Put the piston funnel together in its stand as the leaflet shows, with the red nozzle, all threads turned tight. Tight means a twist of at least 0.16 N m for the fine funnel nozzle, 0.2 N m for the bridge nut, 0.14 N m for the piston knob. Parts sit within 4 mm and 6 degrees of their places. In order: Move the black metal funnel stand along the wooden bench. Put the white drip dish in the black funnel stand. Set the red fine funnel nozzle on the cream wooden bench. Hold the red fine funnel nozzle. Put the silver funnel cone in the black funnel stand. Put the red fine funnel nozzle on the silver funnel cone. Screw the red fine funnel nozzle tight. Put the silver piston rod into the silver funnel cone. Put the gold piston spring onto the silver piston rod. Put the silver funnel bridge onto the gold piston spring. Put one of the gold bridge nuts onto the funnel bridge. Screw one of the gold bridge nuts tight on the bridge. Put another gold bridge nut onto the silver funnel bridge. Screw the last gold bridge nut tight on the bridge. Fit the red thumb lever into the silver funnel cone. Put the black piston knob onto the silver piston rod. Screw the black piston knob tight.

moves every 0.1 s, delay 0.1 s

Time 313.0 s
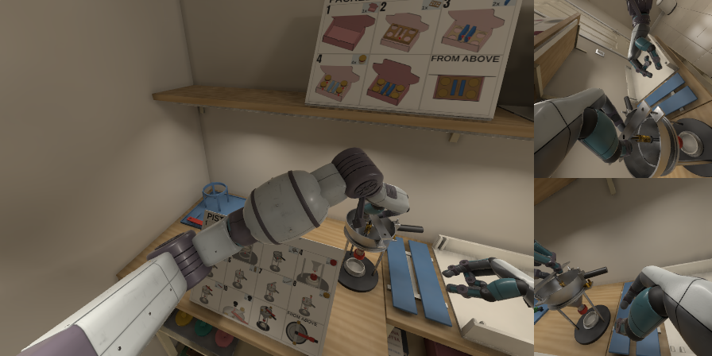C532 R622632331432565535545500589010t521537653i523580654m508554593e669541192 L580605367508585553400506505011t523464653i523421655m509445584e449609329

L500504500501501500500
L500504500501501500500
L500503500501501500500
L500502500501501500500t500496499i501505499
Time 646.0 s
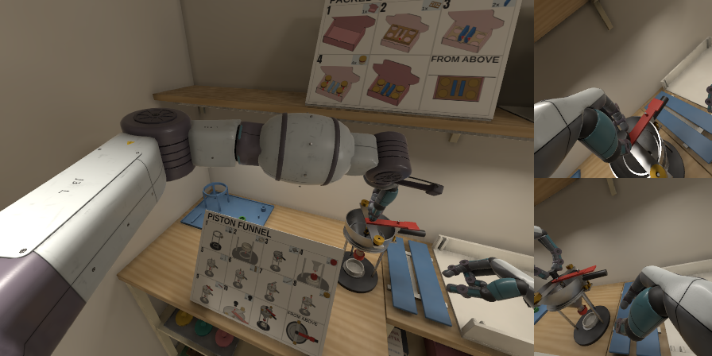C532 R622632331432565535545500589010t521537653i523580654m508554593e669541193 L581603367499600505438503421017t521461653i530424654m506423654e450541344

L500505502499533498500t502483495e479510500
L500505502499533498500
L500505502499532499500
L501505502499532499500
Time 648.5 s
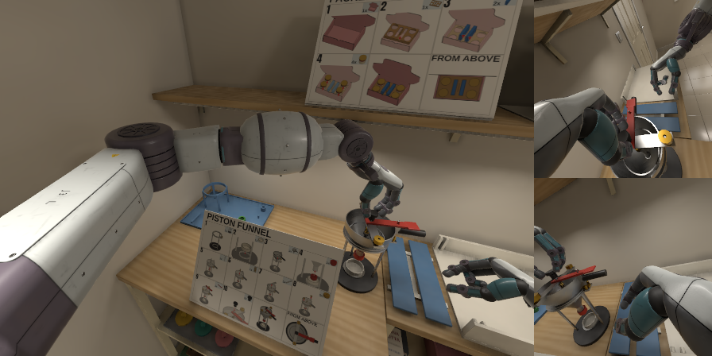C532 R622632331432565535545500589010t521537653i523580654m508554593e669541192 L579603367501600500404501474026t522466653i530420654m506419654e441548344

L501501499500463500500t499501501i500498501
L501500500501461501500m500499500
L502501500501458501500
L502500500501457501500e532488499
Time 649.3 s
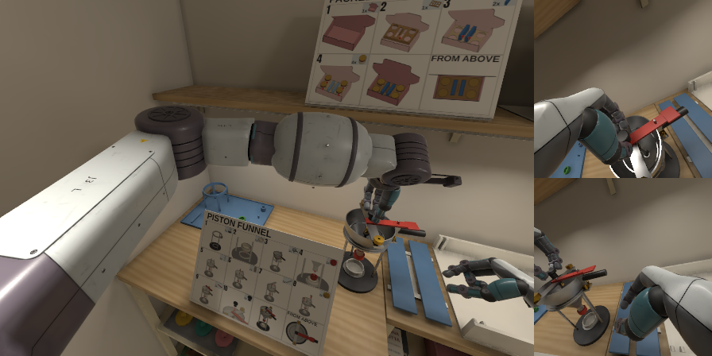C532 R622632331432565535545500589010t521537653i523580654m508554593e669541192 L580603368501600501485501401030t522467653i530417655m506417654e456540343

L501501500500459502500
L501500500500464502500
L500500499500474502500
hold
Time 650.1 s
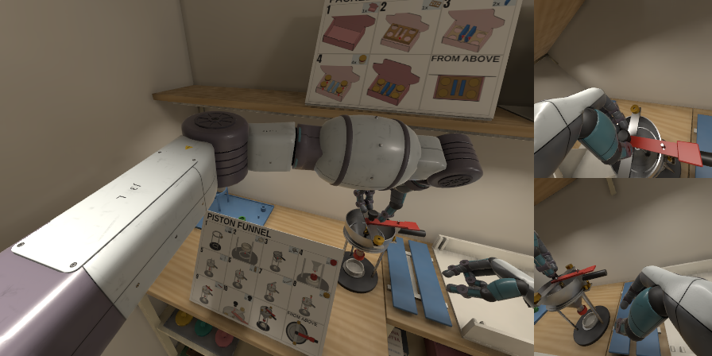C532 R622632331432565535545500589010t521537653i523580654m508554593e669541192 L580603368500600501543501410030t522467654i530417655m506417654e477542340

Lt500494500i500506500m500505500
L500501501t500494500i500506500
Lt500499500i500502500m500505500
L499502501m500505500
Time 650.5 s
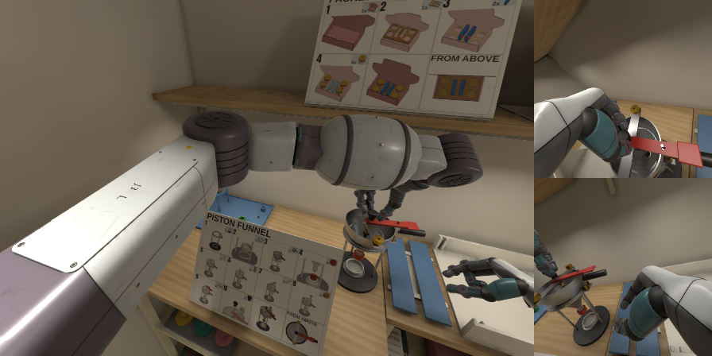C532 R622632331432565535545500589010t521537653i523580654m508554593e669541192 L580603368499600501543502410021t522463654i530421655m506422654e477542340

L500503500m500505500
L500505500500504500500t500494499i500505499m500500499e496498501
L501505500500513500500t501487497i499509498m500501499e487496503
L500504500500523499500t502480494i499512496m500503498e477496505
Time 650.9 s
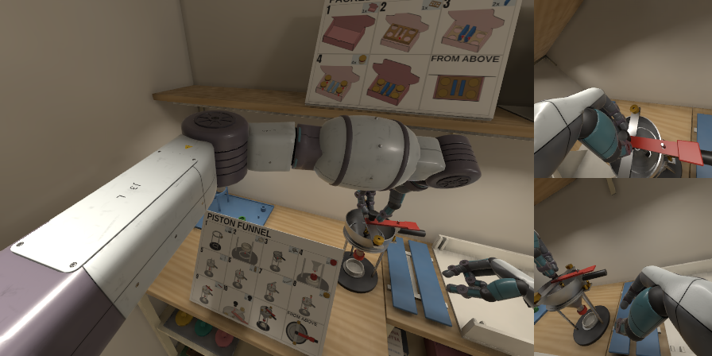C532 R622632331432565535545500589010t521537653i523580654m508554593e669541192 L580603368499600502540502408020t522464654i530422655m506424654e477542340

L499504499500529499500t501480494i499513496e469497507
L499503500500532499500m501504498e465498507
L499503500499533499500i500514496
L500503500499534499500
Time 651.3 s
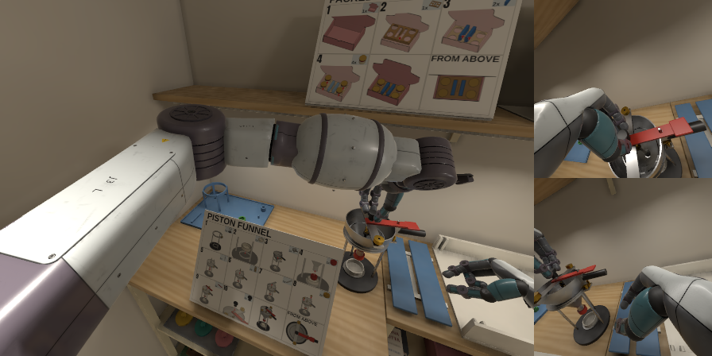C532 R622632331432565534545500589010t521537653i523580654m508554593e669541192 L580603368499600502501502400018t522462653i530423655m506424654e467539342

L500503500499534499500e464503503
L499503500500534499500
L499503500500534499500
L499503500499534499500e470509502
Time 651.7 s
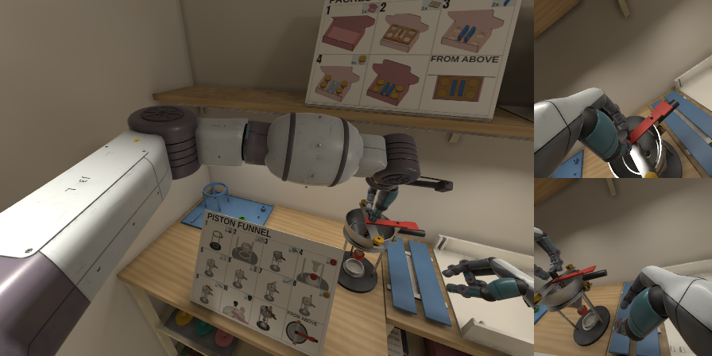C532 R622632331432565535545500589010t521537653i523580654m508554593e669541193 L580604368500600503455502411018t522462653i531423655m506424654e453540344

L499503500499533499500
L499503500499533498500
L499503500499534498500e482511500
L499503501499534499500
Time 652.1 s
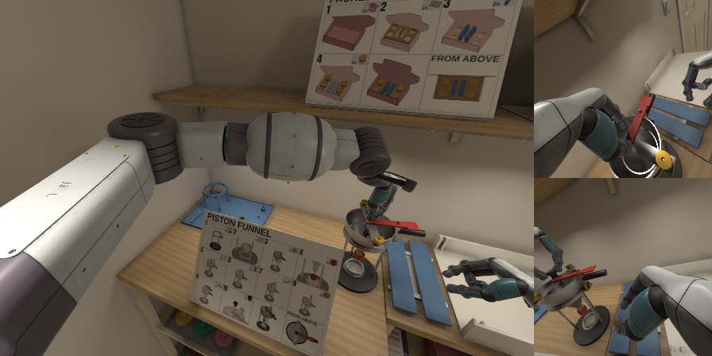C532 R622632331432565535545500589010t521537653i523580654m508554593e669541192 L580604367501600502419502441018t522462653i531423655m506424654e443543344

L500503501499533499500
L500503500499531499500
L500503501499528499500
L500501501499520500500
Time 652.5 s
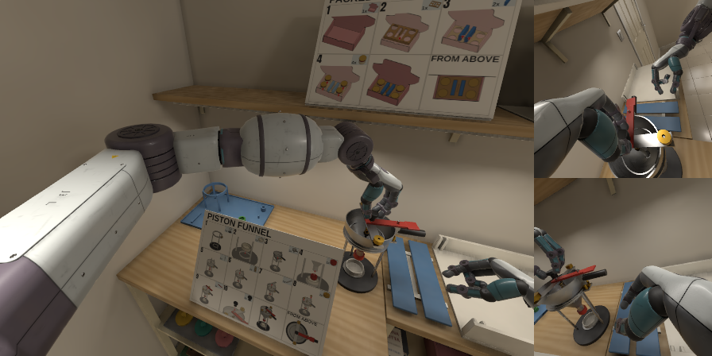C532 R622632331432565535545500589010t521537653i523580654m508554593e669541192 L579604367502600501402502482018t522462653i531423655m506424654e440549344

L501498500499510500500
L501498500
hold
L500498499
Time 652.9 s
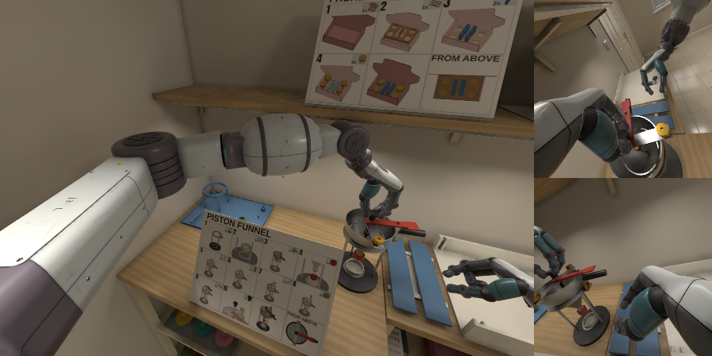C532 R622632331432565535545500589010t521537653i523580654m508554593e669541192 L579603367502600500400502495018t521462653i531423655m506424654e442553344

hold
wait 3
L501499500t501491498i499507498m500502500
Lt501500500i500500501m500501500
Lt500501500i500499500m500499500
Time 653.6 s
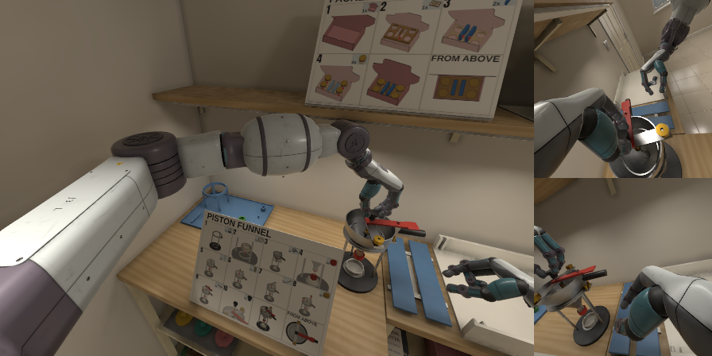C532 R622632331432565535545500589010t521537653i523580654m508554593e669541192 L579603367502600500400502495019t521462653i531423655m506423654e442552344

L501499500500498500500
L501500500500488500500t500500499i500499499m500498499e496487500
L500500500500477500500m500498500
L500500499500470500500t500503500i500495500m500495500e496484500
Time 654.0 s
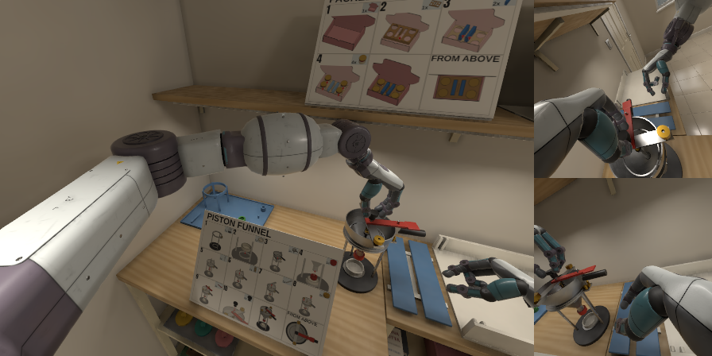C532 R622632331432565535545500589010t521537653i523580654m508554593e669541192 L580603367502600500401502489023t521465654i531422655m506422654e441551344

L500500499500467501500t500504500i500495500
L500501500500464501500t500503500
L501500501501461501500t500501500i499499500
L501501500501460501500t500499500
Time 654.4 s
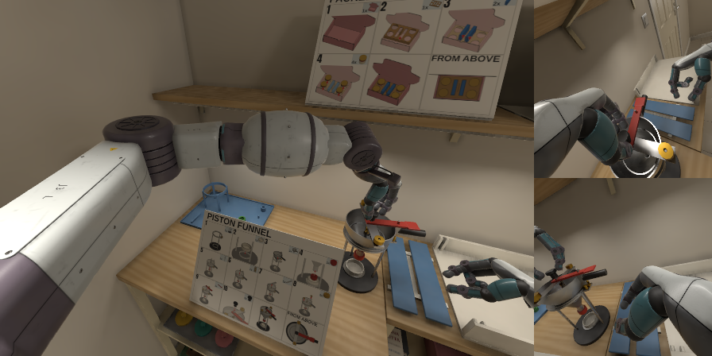C532 R622632331432565535545500589010t521537653i523580654m508554593e669541192 L580602367501600500416501446031t521468653i531416655m506418654e442544344

L501501500501459501500i499501499
L501501500501458501500m500500501e536490498
L501501500501457502500
L501500501501457502500
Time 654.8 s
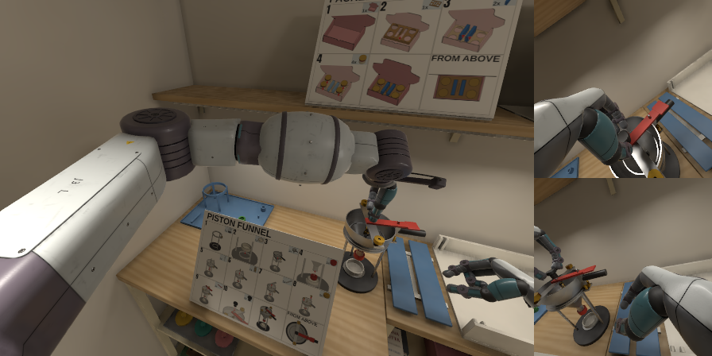C532 R622632331432565535545500589010t521537653i523580654m508554593e669541192 L580603367502600500459501409030t521467653i530417654m506417654e452540344

L501501501500457502500e547498494
L500501501500460502500
L500499500501465503500
L500501499501475503500
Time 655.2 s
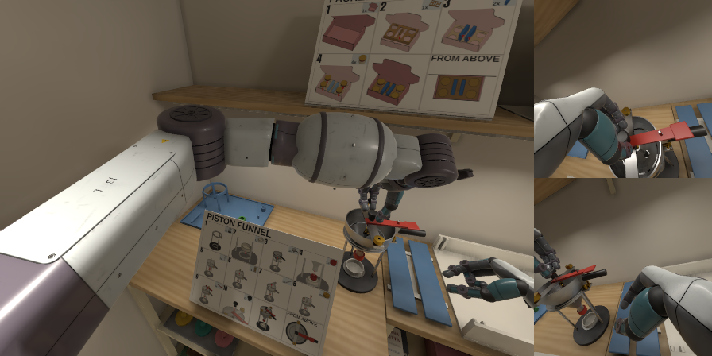C532 R622632331432565535545500589010t521537653i523580654m508554593e669541192 L580602368502600501517501401030t521467653i530417654m506417655e468540341

L500500500500487502500
hold
L499500500500500501500
hold
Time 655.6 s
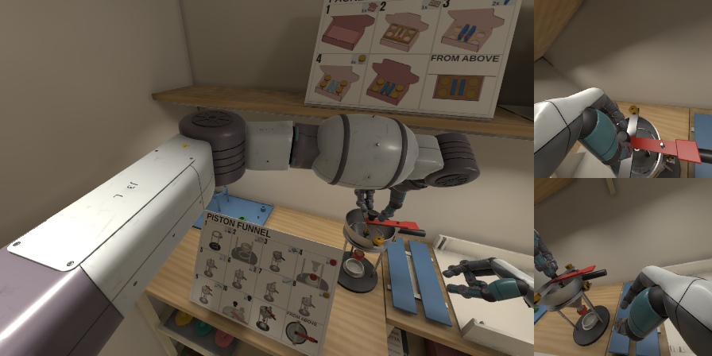C532 R621632331432565535545500589010t521537653i523580654m508554593e669541192 L580602368500600501539501408030t521467653i530417654m506417655e476541340

Lt500496500i500502501m500504500
Lt500495500i500504501m500506500
Lt500495500i500505500
L499500500t500495500i500507500m500506500
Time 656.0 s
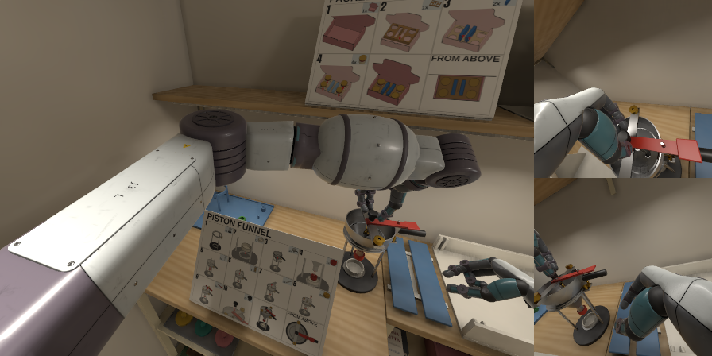C532 R622632331432565535545500589010t521537653i523580654m508554593e669541192 L580603368499600502539502408024t521464653i529419655m506421655e476541340

Lt500501500i500507500m500501500
Lt500496499i500503499m500502499
Lt501487496i500506497m500504497
Lt502482495i500507497m500505498
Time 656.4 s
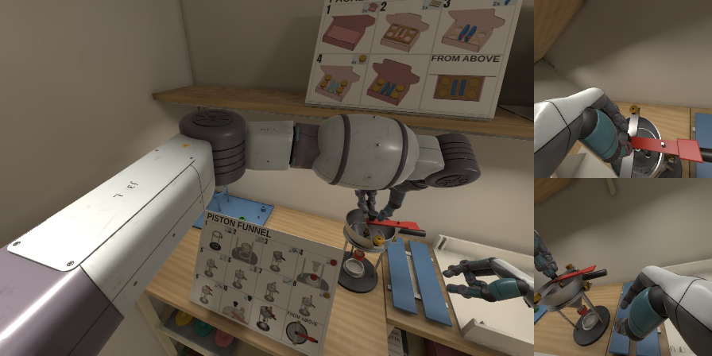C532 R622632331432565535545500589010t521537653i523580654m508554593e669541192 L580602368499600502539502408021t521465654i530424655m506423655e476541340

Li500508497m500505498
Lt501485496i500509497
L500501499m500506498
L500503499
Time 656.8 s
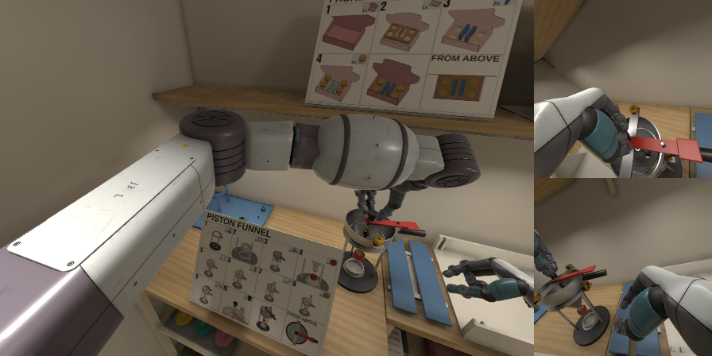C532 R622632331432565535545500589010t521537653i523580654m508554593e669541192 L580603368499600502539502408018t522462653i530423654m506423655e476541340

L500504500500505500500e495498501
L500505500500513500500t501484496i499510497e486496503
L500505500500522499500t501482495i499511497m501506498e477497505
L499505500499528499500t502480494i499512496e470499506
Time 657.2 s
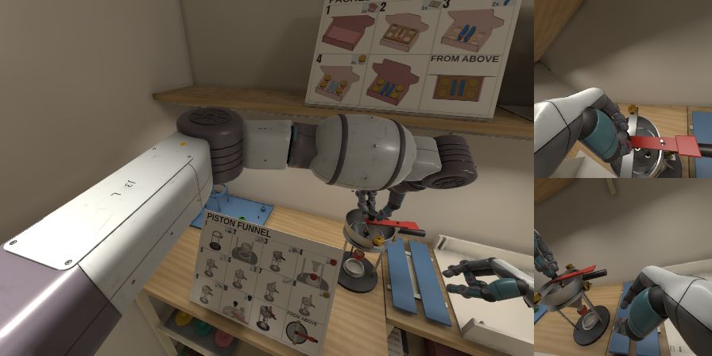C532 R622632331432565535545500589010t521537653i523580654m508554593e669541193 L580603368499600502532502405018t522462653i530424654m505424654e474540341

L498505501499531499500t502479494i500513496m501507498e466500506
L499505500500533499500m500507497e465501506
L500505499500533499500e465503505
L499505499499533499500e466506504
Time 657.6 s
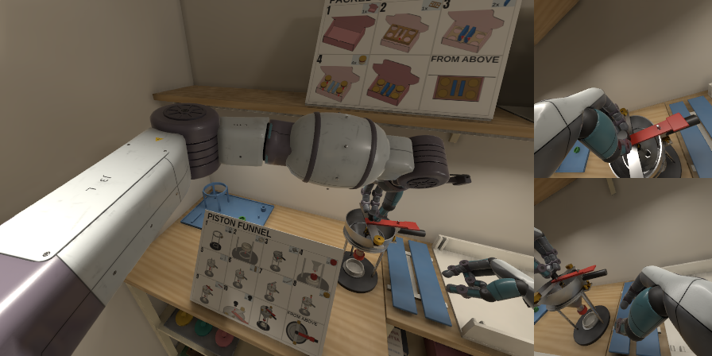C532 R622633331432565535545500589010t521537653i523580654m508554593e669541193 L580603368500600502491502400017t522461653i530424654m506424654e462539343

L499505500499533499500e467508503
L499505500499533499500e469509502
L499505500499533499500e472510501
L499505501499532499500e475510501
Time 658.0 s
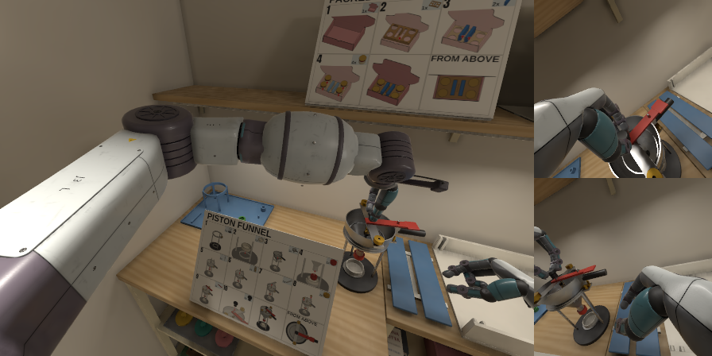C532 R622632331432565535545500589010t521537653i523580654m508554593e669541192 L580603367500600502447502415017t522461653i530424654m505424654e450540344

L499505501499532498500e479511500
L499505501499533498500
L499504501499533499500
L499505501499532499500
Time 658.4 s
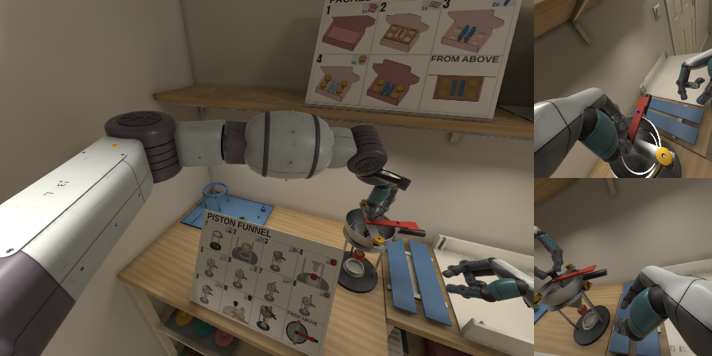C532 R622632331432565535545500589010t521537653i523580654m508554593e669541193 L580603367501600501415502447017t522461653i530424655m505424654e442543344

L500504501499530499500
L500502501500527499500
L500501501500520499500
hold
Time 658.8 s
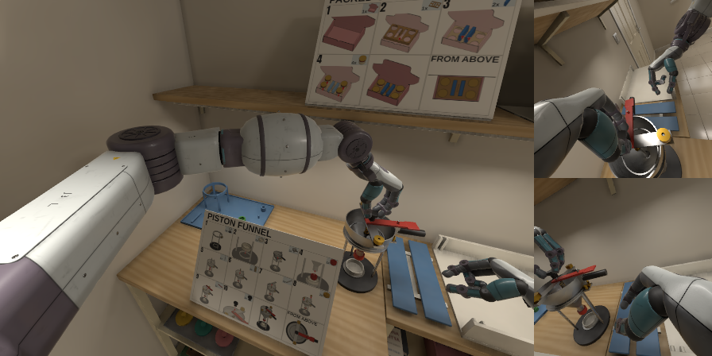C532 R622633331432565535545500589010t521537653i523580654m508554593e669541193 L579603367502600501401502486017t522461653i530424655m505424654e441550344

L501502500499503500500
hold
hold
L500500500t500490497i499507498m501503499e499496501
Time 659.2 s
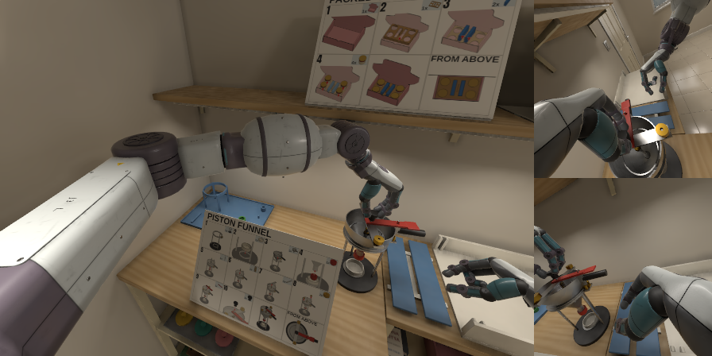C532 R622632331432565535545500589010t521537653i523580654m508554593e669541193 L579603367502600500400502495017t522461653i530423655m505424654e442553344

L500499500t500499500i500500501m500501500
Lt500501500i500499500m500499500
L500499500500498500500
L500500500500488500500t500500499i500499499m500499499
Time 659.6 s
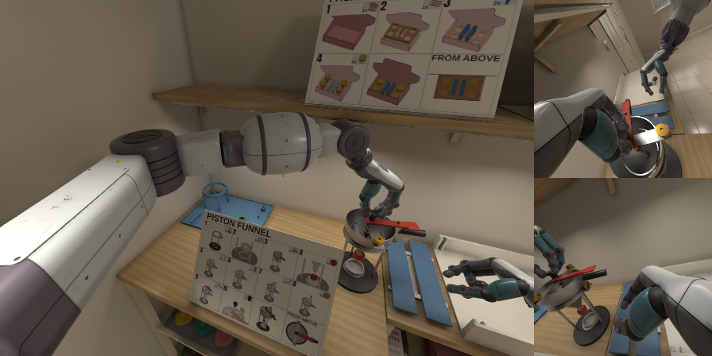C532 R622632330432565535545500589010t521537653i523580654m508554593e669541192 L579603367502600500400502495020t522463653i530422655m505423655e441551344

L500500500500477500500t500501500
L500500500500470500500t500504500i500495500m500495500e496485499
L500501499500467500500t500505500i500495500
L501501500500464501500t500503500i500497500
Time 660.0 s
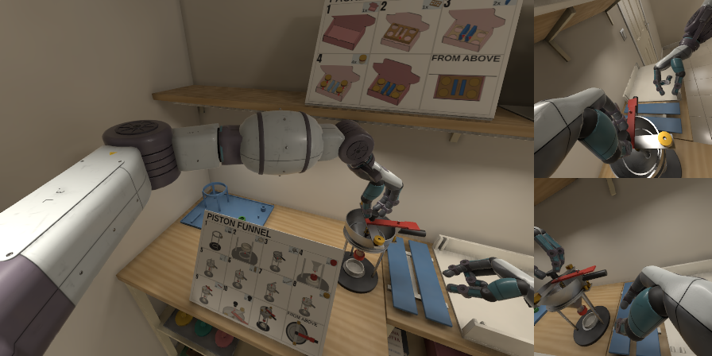C532 R622632331432565535545500589010t521537653i523580654m508554593e669541192 L579603367502600500405502468023t522464653i530420655m505421654e440546344

L501500500500461501500
L501501500501459501500t500499500
L501501500501458501500
L501501500501458501500e536490498
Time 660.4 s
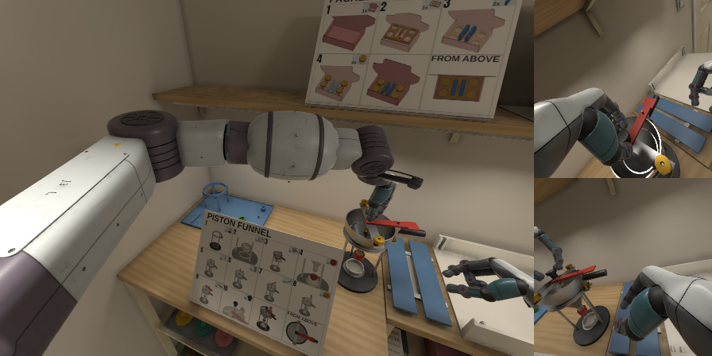C532 R622632331432565535545500589010t521537653i523580654m508554593e669541192 L579603367502600500435501424030t522467653i530417655m505417654e445542344

L501500501501458502500
L501500501501458502500
L501501500500457502500e547498494
L501501500500460502500
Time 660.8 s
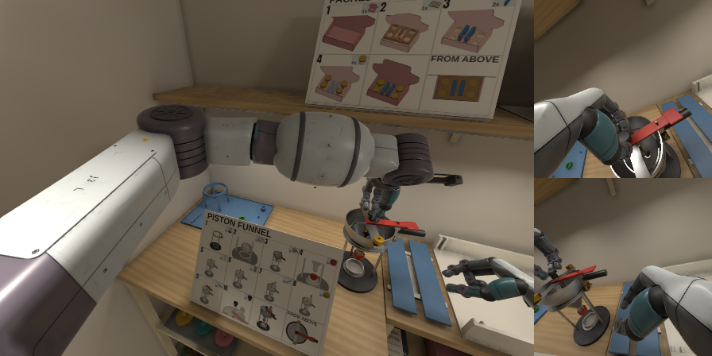C532 R622633331432565535545500589010t521537653i523580654m508554593e669541193 L580603368502600501488501401029t522467653i530417655m505417654e459540343

L501499500501465502500
L500501500500475502500
L500500500500488502500
hold
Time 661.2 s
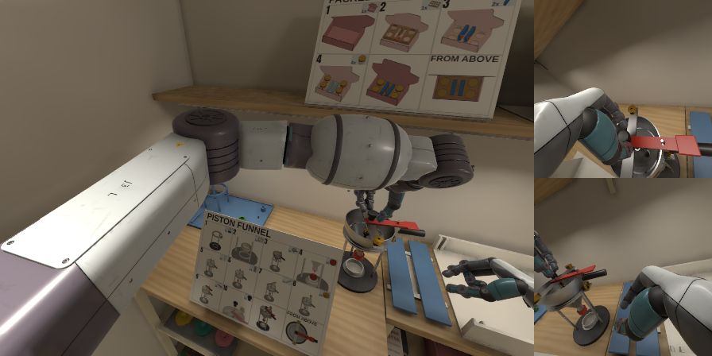C532 R621633331432565535545500589010t521537653i523580654m508554593e669541193 L580603368501600502536501407029t522467653i530417655m505417654e474541341

hold
L499501499500500501500
hold
hold
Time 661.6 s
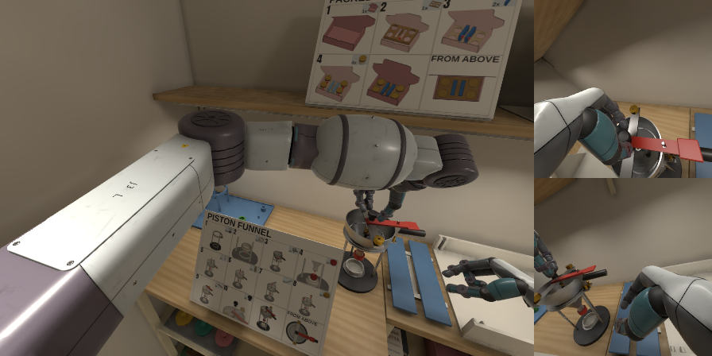C532 R622632331432565535545500589010t521537653i523580654m508554593e669541192 L580603368500600502539502408029t522467653i530417655m505417654e476541340

hold
L501500501t500499500i500502500m501502500
L502500501t500495500i500505500m501505500
hold
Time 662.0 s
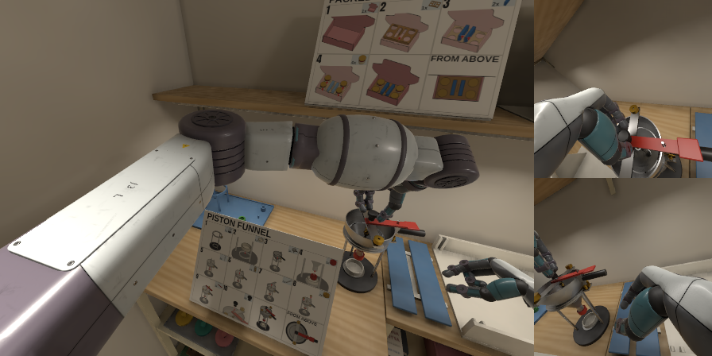C532 R622633331432565535545500589010t521537653i523580654m508554593e669541192 L580603368499600502539502408029t522467653i530417655m505418654e476541340

Li500505500m500505500
L500502500t500501500i500505500m500505500
L500504500500501500500t500499500i499501500m499500500
L500505500500509500500t500491498i499504498m500501499e491498503
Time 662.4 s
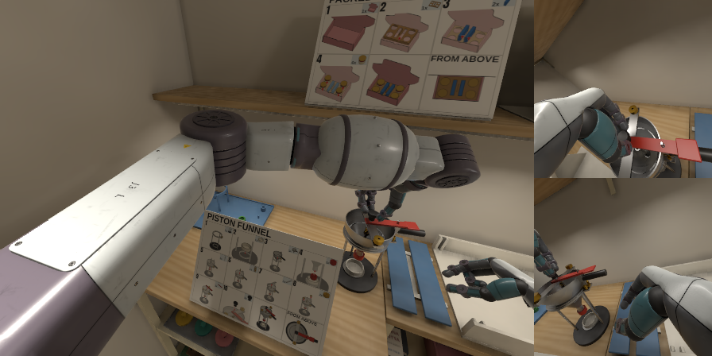C532 R622633331432565535545500589010t521537653i523580654m508554593e669541192 L580603368499600502539502408021t522464653i530423655m506423655e476541340

L500505500500518500500t501482495i499508497m500503498e482496505
L499503500500525499500t502478493i500513495m501506497e473496506
L499502500500530499500i500513496
L499503500500532499500m500507498
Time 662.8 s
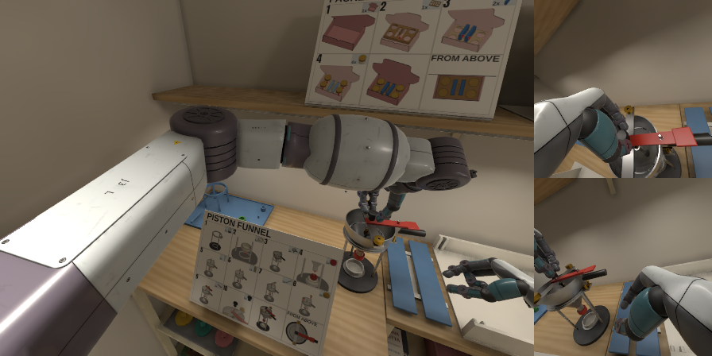C532 R622632331432565535545500589010t521537653i523580654m508554593e669541192 L580604368499600502519502402018t522461653i530423654m506423654e470540341

L499502500499533499500e465501505
L499502500499533499500
L499502500500533499500
L499502500500533499500e468506502
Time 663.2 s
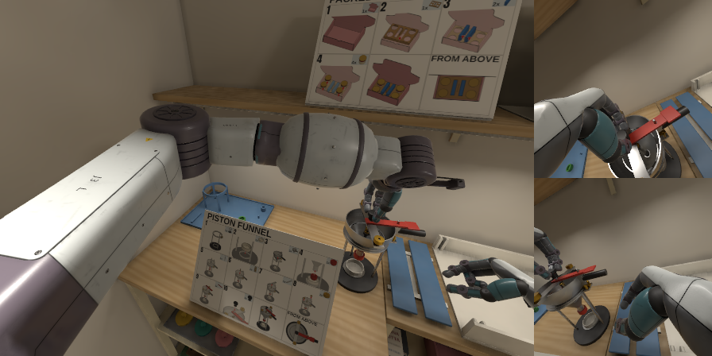C532 R622632331432565535545500589010t521537653i523580654m508554593e669541192 L580604368500600502474502404018t522461653i530423654m505423654e457539343

L499502501499533499500
L499502501499532499500
L500502501499532498500e477509501
L500502501499533498500t500481494
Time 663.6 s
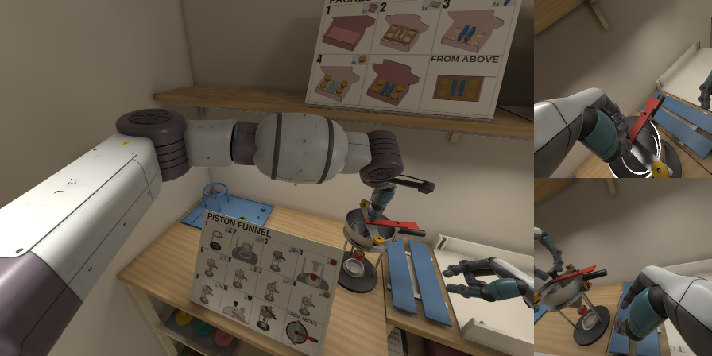C532 R622632331432565535545500589010t521537653i523580654m508554593e669541193 L580604367500600502434501425018t522461653i530423654m505423654e447542344

L500502501499533499500
L499502501499532499500
L500502501499532499500
L500501502499529499500
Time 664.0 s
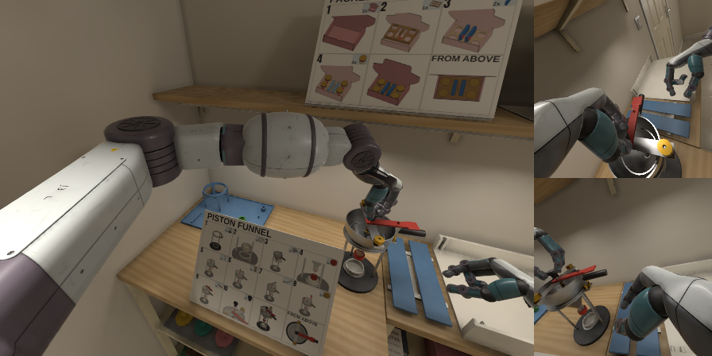C532 R622632331432565535545500589010t521537653i523580654m508554593e669541192 L580604367501600501407501462018t522461653i530423654m505423654e441546344

L500499502499524499500e504515500
L501499501499514499500
hold
L501500500500501500500
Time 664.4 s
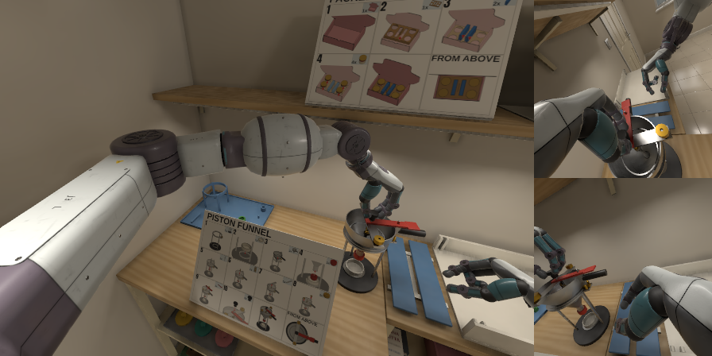C532 R622632331432565535545500589010t521537653i523580654m508554593e669541192 L579603367502600500400502494018t522461653i530423654m505423654e442552344

hold
Lt500485496i499509497m501505498
L501499501t500495499i500503499m500502499
L501497502t500501500i500499500m500499500
hold
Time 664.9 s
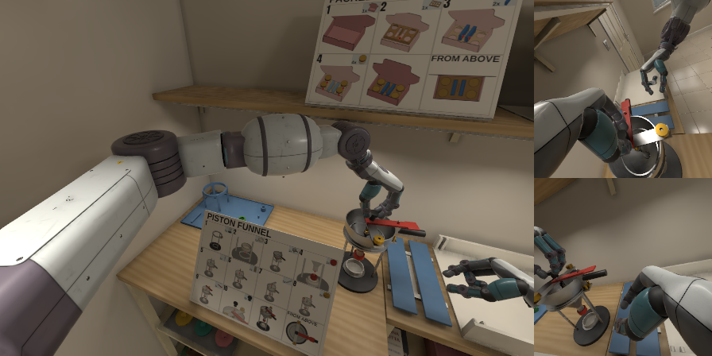C532 R622632331432565535545500589010t521537653i523580654m508554593e669541192 L580604367502600500400502495019t522462653i530423654m505423654e442552344

L500498501500498500500i500499500m500499500
L500500500500489500500t500500499i500499500m500498500
L500500500500478500500t500501499i500497500m500497500
L501500500500470500500t500502500i500496500m500497500e497484500
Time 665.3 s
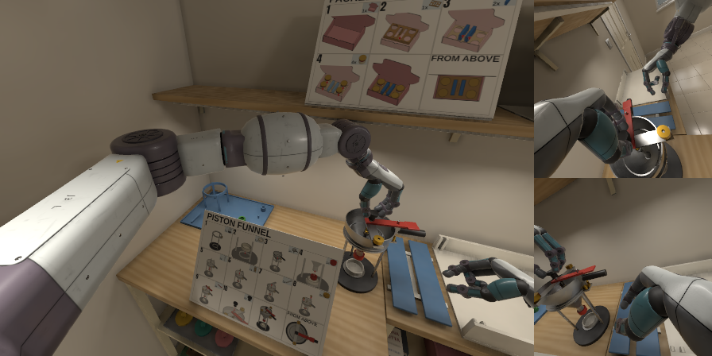C532 R622632331432565535545500589010t521537653i523580654m508554593e669541192 L579603367501600500401501489023t522465653i530422654m505422655e441550344

L501500499500466500500i500497500
L501501499500463500500m500497500
L501500500501461501500t499500500
L501500500501460501500
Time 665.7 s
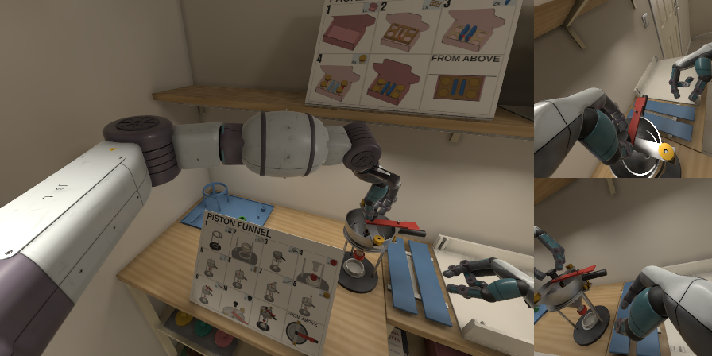C532 R622632331432565535545500589010t521537653i523580654m508554593e669541192 L580603367502600500416502445028t522467653i530418654m505418655e441544344

L501501500501459501500
L501501500501458501500i500499500e536490498
L501501501501457502500m501500500
L502499501501457502500e546492495
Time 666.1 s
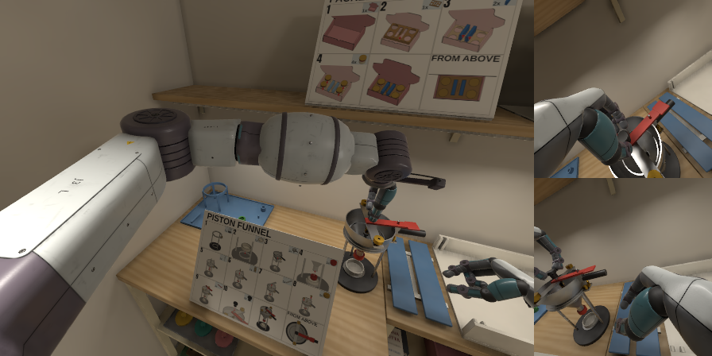C532 R622632331432565535545500589010t521537653i523580654m508554593e669541192 L580603368502600501459501409029t521466653i530418654m505417655e452541344

L501501500500458502500
L501500500500460502500
L500500500500465502500e541502492
L500500500500475502500
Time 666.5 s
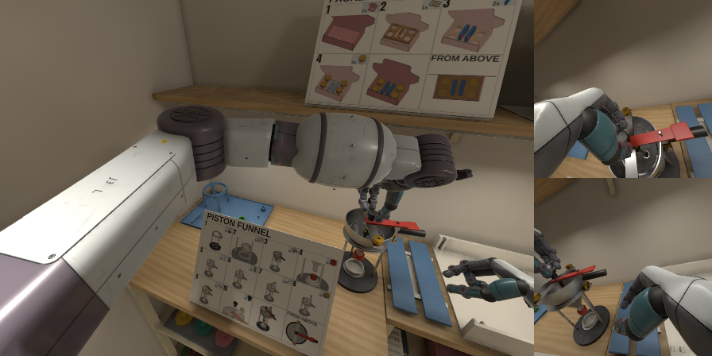C532 R622632331432565535545500589010t521537653i523580654m508554593e669541192 L580603368502600501517501401029t521466653i530417654m506417655e468540342

L500500500501488502500
hold
hold
L499499500500500501500
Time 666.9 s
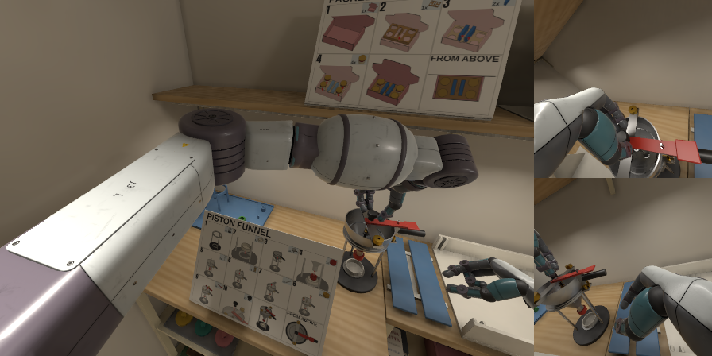C532 R622633331432565535545500589010t521537653i523580654m508554593e669541192 L580603368500600502539502408029t521466653i530417654m506417655e476541340

hold
hold
L500500499t500497500i500503500m500504500
Lt500496500i500505500m500505500
